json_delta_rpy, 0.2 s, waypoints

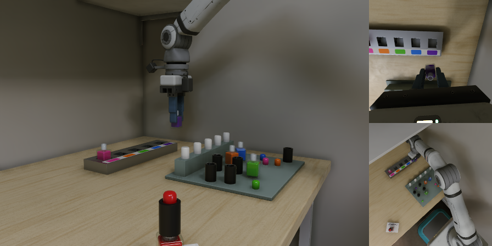R 716 -186 109, -1 0 -100, 8 -100 0, 27. Camera 239 583 225, 50 -85 -14, -86 -51 1

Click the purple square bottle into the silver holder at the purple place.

{"arm": {"position": {"x": 49.7, "y": -5.6, "z": -10.0}, "rotation": {"roll": -0.1, "pitch": -0.5, "yaw": -0.5}, "grip": 0.00}}
